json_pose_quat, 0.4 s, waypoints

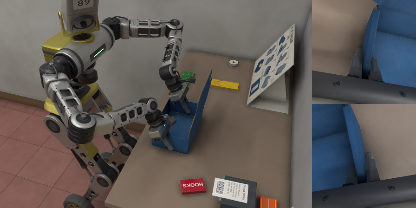R 504 -128 24, 48 3 -88, 5 -100 0, 9. L 493 106 35, 50 4 -86, 6 -100 -1, 9. Base. Camera 833 -992 985, -32 71 -63, 91 41 -1
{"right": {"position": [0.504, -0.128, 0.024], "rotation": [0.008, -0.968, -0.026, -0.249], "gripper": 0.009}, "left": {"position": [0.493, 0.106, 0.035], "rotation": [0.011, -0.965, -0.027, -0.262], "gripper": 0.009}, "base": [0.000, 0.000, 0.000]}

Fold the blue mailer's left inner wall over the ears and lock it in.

{"right": {"position": [0.505, -0.129, 0.012], "rotation": [0.007, -0.966, -0.023, -0.259], "gripper": 0.004}, "left": {"position": [0.495, 0.106, 0.025], "rotation": [0.031, -0.966, -0.016, -0.257], "gripper": 0.019}}
